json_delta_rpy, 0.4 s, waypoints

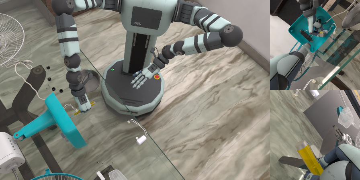R 571 -225 57, -3 -16 -99, 75 65 -13, 0, tips 14 36 103, 14 43 104, 5 38 52, -9 36 47. L 386 35 101, 23 -18 -96, -74 60 -29, 25, tips 47 -87 62, 23 -122 80, 4 -126 89, -15 -121 82. Camera 1059 -27 1133, -51 3 -86, -13 99 11

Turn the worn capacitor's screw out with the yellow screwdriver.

{"right": {"position": {"x": 3.0, "y": 2.1, "z": -0.4}, "rotation": {"roll": 13.6, "pitch": -12.7, "yaw": -3.3}, "thumb": {"thumb_x": 1.7, "thumb_y": 26.4, "thumb_z": -14.2}, "index": {"index_x": 5.8, "index_y": -26.8, "index_z": -17.0}, "middle": {"middle_x": 0.0, "middle_y": -0.5, "middle_z": 0.5}, "ring": {"ring_x": 0.0, "ring_y": 0.0, "ring_z": -0.1}}, "left": {"position": {"x": 0.4, "y": -0.3, "z": -0.1}, "rotation": {"roll": 0.1, "pitch": 0.0, "yaw": -0.1}, "thumb": {"thumb_x": 0.1, "thumb_y": 0.1, "thumb_z": 0.6}, "index": {"index_x": -0.1, "index_y": -0.2, "index_z": 0.0}, "middle": {"middle_x": 0.0, "middle_y": -2.7, "middle_z": -3.6}, "ring": {"ring_x": -0.1, "ring_y": 0.0, "ring_z": 0.0}}}
